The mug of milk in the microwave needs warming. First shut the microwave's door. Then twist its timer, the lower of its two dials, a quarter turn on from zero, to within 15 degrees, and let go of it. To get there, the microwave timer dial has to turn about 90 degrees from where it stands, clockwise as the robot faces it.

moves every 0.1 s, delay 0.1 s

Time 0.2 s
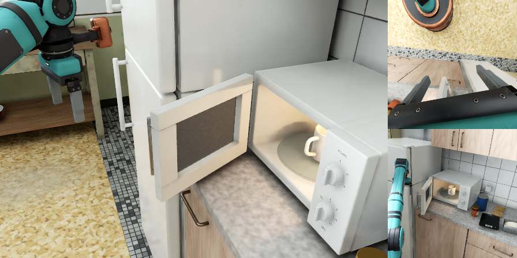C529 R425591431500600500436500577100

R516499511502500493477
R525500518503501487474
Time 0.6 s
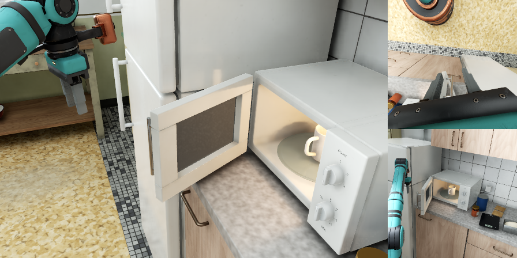C529 R430591435509600502437504577044

R534500524506501477500
R533499523506501476477
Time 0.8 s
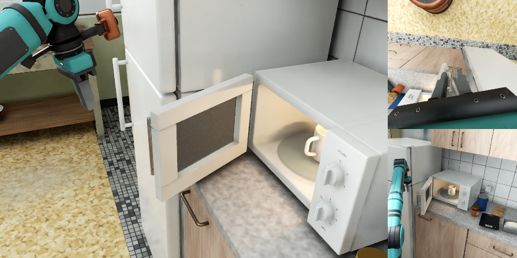C529 R436592440521598505438509578022

R533499523506501475500
R534500523506501475500
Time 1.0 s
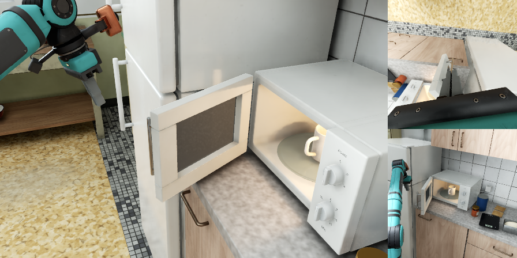C529 R441592444534594508440515579000

R538501524506501476500
R544502524506501477500
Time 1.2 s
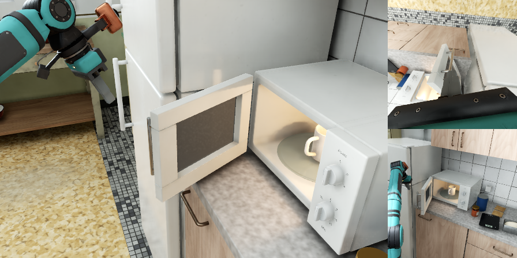C529 R447592448546588510443520580000

R551505520505501482500
R557509514504501488500
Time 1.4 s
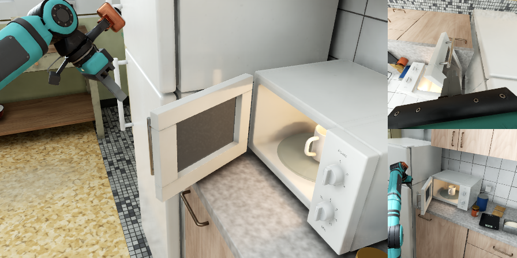C529 R454593452557581513446525581000

R556511501
R551511488501500498500
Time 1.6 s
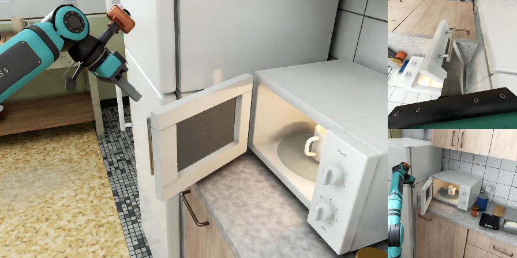C529 R464594455562577514448526582000

R545507473
R544502462501500499500
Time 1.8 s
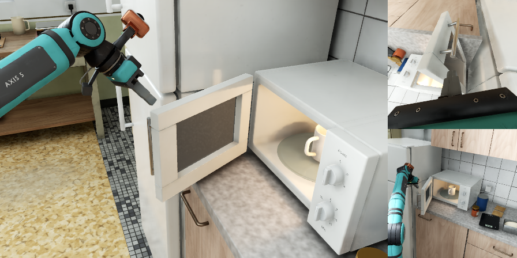C529 R472597453562577514449526582000

R547500457
R553499456502501498500
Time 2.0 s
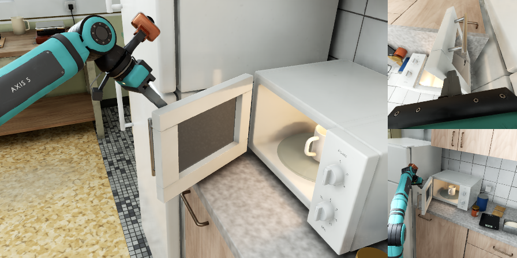C529 R479597447563577515449526582000

R557500459503501497500
R560499462504501497500
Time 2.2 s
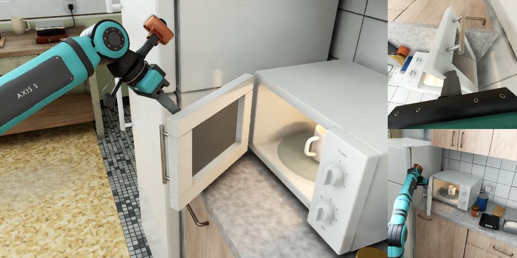C529 R489597440563576515449526582000

R562499467504501496500
R565498472504502496500
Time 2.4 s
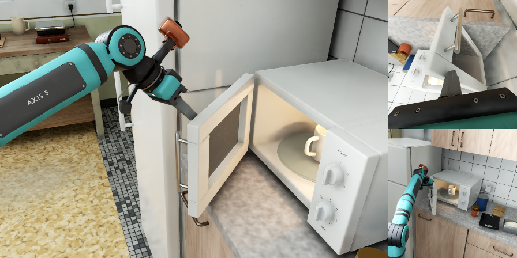C529 R499597434564575517450524583000

R567499477504502496500
R569499482505502496500
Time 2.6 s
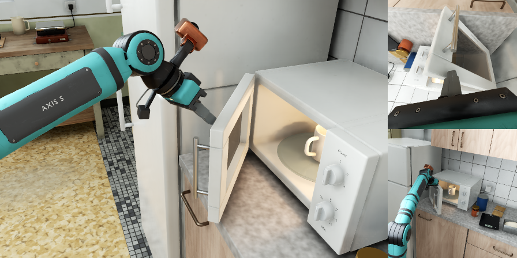C529 R510597430566573518451523584000

R570499488504502496500
R570499493504502496500
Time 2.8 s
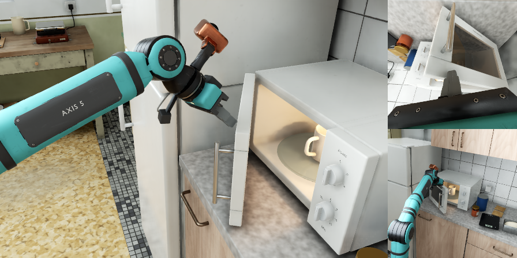C529 R521597427567571520452522585000

R568499499504501496500
R563499503503501497500
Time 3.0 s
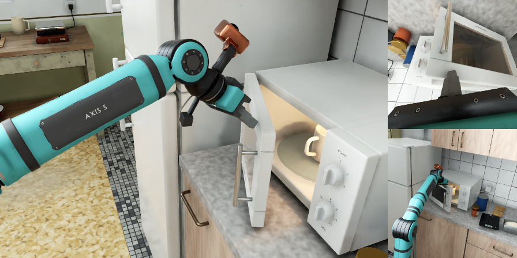C529 R533597426569570520454521586000

R555498505
R547498508501501498500
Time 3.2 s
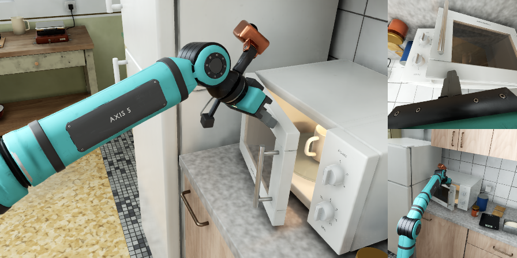C529 R544597427570568521454520587000

R537498508
R528498508
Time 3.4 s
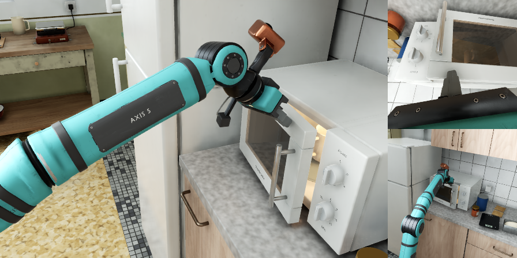C529 R552597428570568521455520587000

R520498506501500499500
R515499505
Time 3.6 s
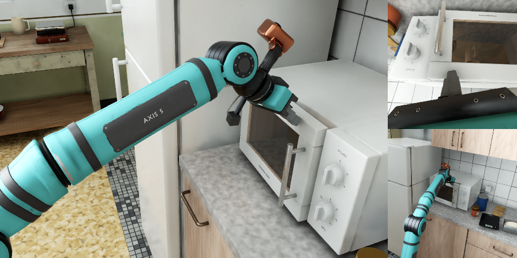C529 R556597430571567521455520587000

R510499504
hold
